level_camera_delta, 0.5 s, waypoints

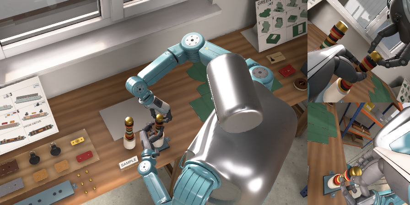R 83 1325 880, -1 100 1, 96 1 -28, 25, tips 15 26 124, 24 66 125, 6 66 125. L 80 1387 878, 64 4 77, 77 0 -64, 12, tips 15 -29 124, 15 -66 125, 6 -45 63. Base. Camera 1558, 3 81 59, 100 -4 0

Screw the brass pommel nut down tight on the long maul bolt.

R498501500499629501485t503522493i498488497m500490497 L500500500500500500488t501483495i503516495m500500500 B500500500
